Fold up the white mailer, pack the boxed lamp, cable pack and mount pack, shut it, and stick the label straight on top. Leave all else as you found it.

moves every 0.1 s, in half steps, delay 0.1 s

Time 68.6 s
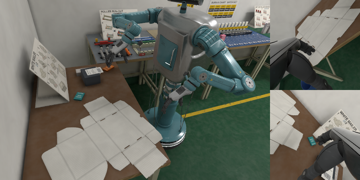C538 R481635485500600500412500452096t515488623i521606624m504606625e474595564 L561660422500600500588500548096t515512623i521394624m504394625e652631442

hold
Re503520497
Re510554492
Re518574490
Re525578485
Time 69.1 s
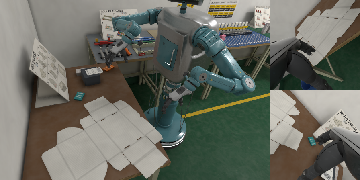C538 R481635485500600500412500452096t515488623i521606624m504606625e475600563 L561660422500600500588500548096t515512623i521394624m504394625e652631442

Re530576483
Re535572480
Re539568478
Re543562477
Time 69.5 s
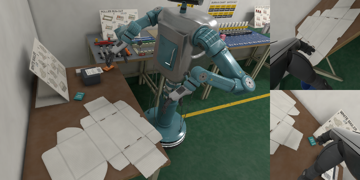C538 R481634485501600500412500452096t515488623i521606624m504606625e481616560 L561660422500600500588500548096t515512623i521394624m504394625e652631442

hold
hold
Re503504497
hold
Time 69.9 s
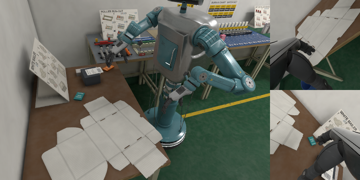C538 R481635485500600500412500452096t515488623i521606624m504606625e487624557 L561660422500600500588500548096t515512623i521394624m504394625e652631442

hold
hold
Lm500503500
Li498500500m500520498
Li496500500m500547483
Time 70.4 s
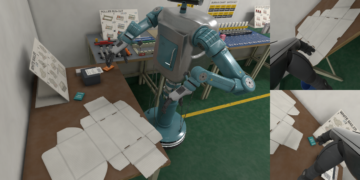C538 R481635485500600500412500452096t515488623i521606624m504606625e487624557 L561660422500600500588500548096t515512623i521394624m504396625e652631442

Li495500500m502555459
Lm502537455
Li498500500m502514469
hold
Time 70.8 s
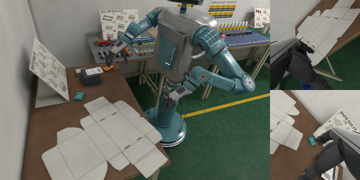C538 R481635485500600500412500452096t515488623i521606624m504606625e487624557 L561660422500600500588500548072t515512623i516396624m506455582e652631442

hold
hold
Rm500497500 Lm500500499
Ri498500500m500480498
Ri496500500m500453483
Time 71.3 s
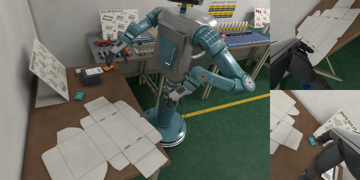C538 R481635485500600500412500452096t515488623i521606624m504604625e487624557 L561660422500600500588500548072t515512623i515394624m506457575e652631442

Ri495500500m502445459
Rm502463455
Ri498500500m502486469
hold
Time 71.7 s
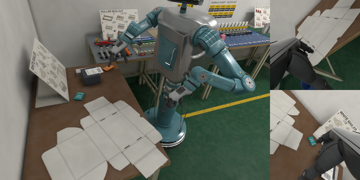C538 R481635485500600500412500452072t515488623i516604624m506545582e487624557 L561660422500600500588500548072t515512623i515394624m506457574e652631442

hold
R490510527496476501500t500501500i500499500e475498557 L470496512506522498500t500499500i500501500
R482520553494452502500t500506501i500493501m500500499e461508610 L442492522513542496500t500494502i500506502
R475526570494440502500t500511501i500488501 L431490526514552497500t500489501i500511501
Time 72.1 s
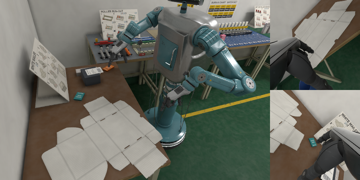C538 R480636488499600499418498442070t515489623i516604624m506543575e485624561 L557659424501600503592498539070t515511623i515396624m506457574e650630440

R474526568492438501500t500514500i500485497 L433490527515552501500t500486500i500515498
R478524567492440501500t500513495i500486490e500520625 L437490526514552504500t500489498i500511496
R476526567492440501500t499512489i500487483e510514617 L439488525513552506500t500491493i500510488e438484455
R474526568492440503500t500512484i500489487 L440490522510552511500t500489486i500512485
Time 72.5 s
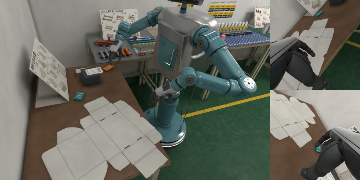C538 R475641502500600493451494413042t516506621i516583618m506543574e482628588 L544658430504599511600495502046t515496623i516413622m506457574e638621423

R474526568494440502500t501510487i501490493 L443492524509554514500t501490485i501511488
R476526565494440500500t501512493i501492499 L446492522505554515500t501490489i501510494
R475524563492440501500t500503498i500499499 L448492522503552516500t501491495i501504499
R476524565492440501500t501510497i502492497m500500497 L450492521501552516500t500493497i501503498m500500499
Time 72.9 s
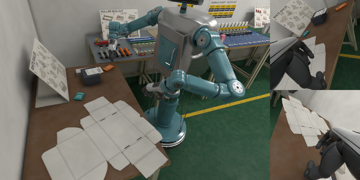C538 R470647515503599489493489401022t516520607i517571608m506543574e484627608 L532656435500599516593505463025t517482607i517428608m506457574e624624419

R476524565492440503500t500502500i500498500m500501500 L455492522499552515500t499499500i500502500m500499500
R476526565492440503500m500500501 L456494519497552516500t500499500i500502500m500500501
R478524560494444502500t500498500i499501501 L456494519495550516500t501499500m500500501
R487514536496464501500t501506497i501493497m500500498 L452492520495548516500t500497499i500503499
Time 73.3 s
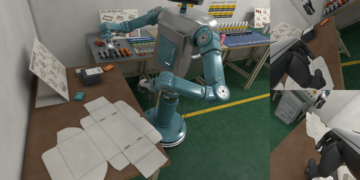C538 R465652529507599485534483408018t516523607i517569608m506544574e486624616 L522654439495599516571514431020t516478607i517430608m506456575e608630420

R496504512498484501500t501501500i500501500m500500501 L452492520496542514500t501491497i502510496m500500497
Rm500500501 L469496515496526508500t500499500i500502500m500500499
R500500500 L489498506499510503500i499497502
Li499494502m500500502
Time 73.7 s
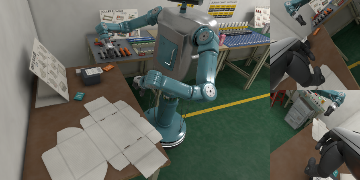C538 R464653532508598484545482413016t517525606i517569607m506544574e486624616 L514653443491599515551517416013t517473605i518435606m506457573e594631421

Lm500500501
hold
E492499
E468498
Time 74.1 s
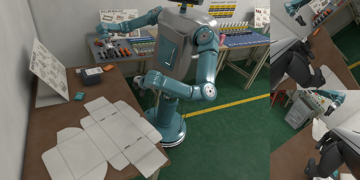C538 R464653532508598484545482413017t517524607i517570608m506544574e486624616 L514653443491598515551518416017t517476606i517430607m506457574e594631421

E435495
E403493
E384492
E382492
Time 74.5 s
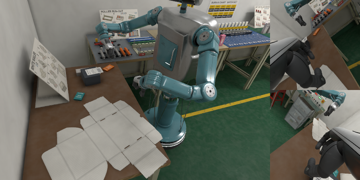C538 R464653532508598484545482413017t517524607i517570608m506544574e486624616 L514653442491598515551518416017t517476606i517430607m506457574e594631421

E398493
E430495
hold
hold
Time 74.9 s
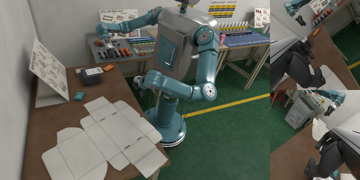C538 R464653532508598484545482413017t517524607i517570608m506544574e486624616 L514653442491598515551518416017t517476606i517430607m506457574e594631421

hold
hold
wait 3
B503502501
B509508505
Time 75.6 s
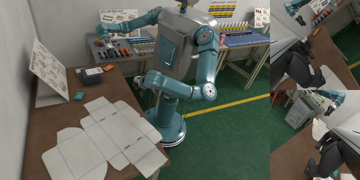C538 R464653532508598484545482413017t517524607i517570608m506544574e486624616 L514653442491598515551518416017t517476606i517430607m506457574e594631421

L499502497 B518516511
B528524516
B536530520
B541535523
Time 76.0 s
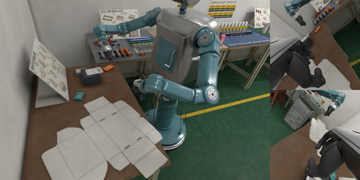C538 R461653520508598484548482414017t517524607i517570608m506544574e480624604 L514653431491598515553517417017t517476606i517430607m506457574e594631412

B545539526
B547541528
B547541528
B546540527
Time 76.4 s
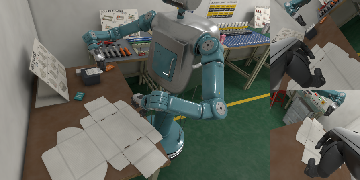C538 R455653485510598485554482418017t517524607i517570608m506544574e467624571 L514653401489598514560517422017t517476606i517430607m506457574e596631389

B543537525
B538533522
B532528518
B524521514
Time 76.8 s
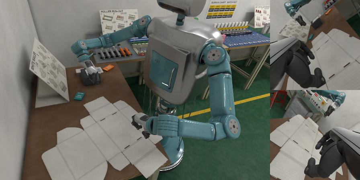C538 R451653451511598486560482422017t517524607i517570608m506544574e457624537 L516653372488598513566518427017t517476606i517430607m506457574e599631366

B516513509
hold
hold
hold
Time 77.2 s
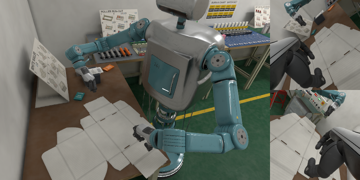C538 R450653437511598487563482424017t517524607i517570608m506544575e454624524 L518653360488598513568518429017t517476606i517430607m506457574e601631357

hold
hold
hold
hold
